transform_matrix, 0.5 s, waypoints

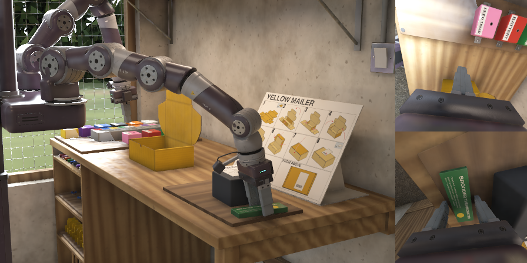R 427 -665 877, 21 -3 -98, 11 99 0, 61. L 423 234 982, 15 2 -99, 99 0 15, 0. Base. Camera -375 -1799 1316, 47 86 -17, 88 -48 0
right matrix: -0.971 0.113 0.212 0.427 0.110 0.994 -0.026 -0.665 -0.214 -0.002 -0.977 0.877; gripper: 0.061
left matrix: -0.006 0.989 0.147 0.423 1.000 0.003 0.020 0.234 0.020 0.147 -0.989 0.982; gripper: 0.000
base: 0.000 0.000 0.000

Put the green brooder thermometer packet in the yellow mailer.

right matrix: -0.969 0.122 0.214 0.427 0.118 0.993 -0.030 -0.665 -0.216 -0.004 -0.976 0.878; gripper: 0.055
left matrix: -0.006 0.989 0.146 0.423 1.000 0.003 0.020 0.235 0.019 0.147 -0.989 0.982
